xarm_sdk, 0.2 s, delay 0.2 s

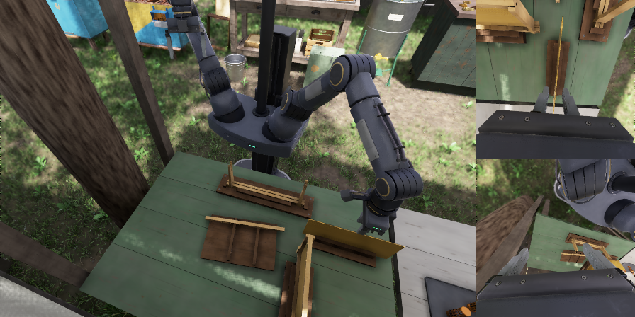R 205 -215 449, 24 17 -96, -57 82 0, 110. L 423 558 188, -4 1 -100, -98 -20 3, 26. Base. Camera 868 404 845, -56 -35 -75, -51 86 -2
right.set_servo_cartesian([204.9, -215.2, 449.4, 180.0, 17.2, -145.5])
right.set_gripper_position(850)
left.set_servo_cartesian([422.6, 557.7, 188.4, 178.1, 1.1, -78.8])
left.set_gripper_position(202)
base.move(0.0, 0.0, 0.0)

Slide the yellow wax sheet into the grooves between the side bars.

right.set_servo_cartesian([205.0, -215.8, 449.2, 179.9, 17.2, -145.6])
left.set_servo_cartesian([417.7, 557.2, 187.1, 177.9, 0.2, -78.8])
base.move(-0.2, 0.2, 0.0)
